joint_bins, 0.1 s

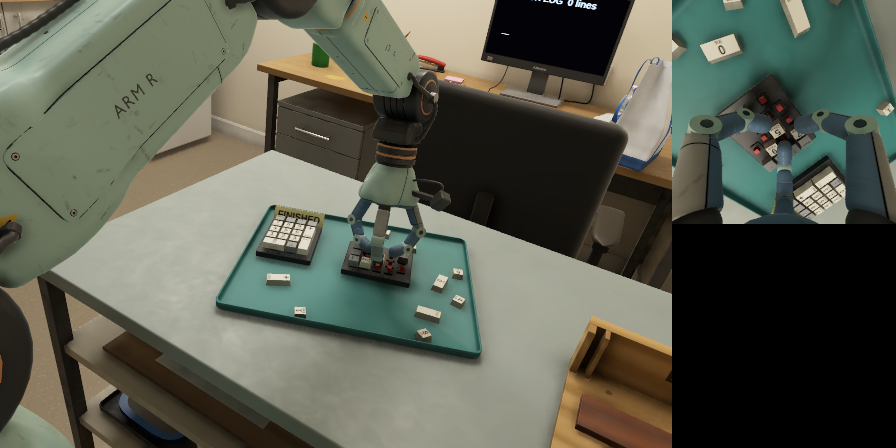R joints 96 55 71 4 67 -141, -121 -575 37, -10 21 -97, 74 67 7, 28, tips 0 -23 133, 18 11 132, -19 12 133. Torso joints 191. Base. Camera -318 62 468, 35 -79 -50, -88 -46 12

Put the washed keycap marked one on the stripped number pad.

128 119 144 129 119 138 52 128 128 128 128 128 128 128 128 128 128 128 128 128
